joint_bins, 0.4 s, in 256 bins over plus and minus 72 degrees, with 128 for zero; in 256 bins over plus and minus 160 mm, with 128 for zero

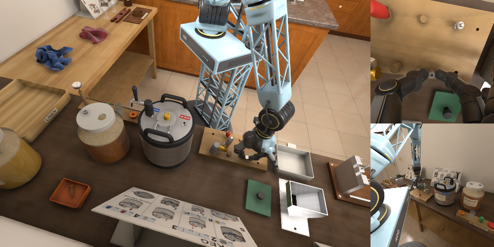R joints -55 47 26 111 -38 31 -36, 208 595 61, -1 0 -100, -80 60 1, 10, tips 0 -18 175, 30 114 166, 0 14 177, -30 114 166. Torso joints 559. Base. Camera 665 782 763, -34 -51 -79, -88 47 7

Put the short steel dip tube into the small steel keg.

129 127 129 128 129 129 127 0 128 128 128 128 120 133 128 128 128 128 120 133 128 128 128 128
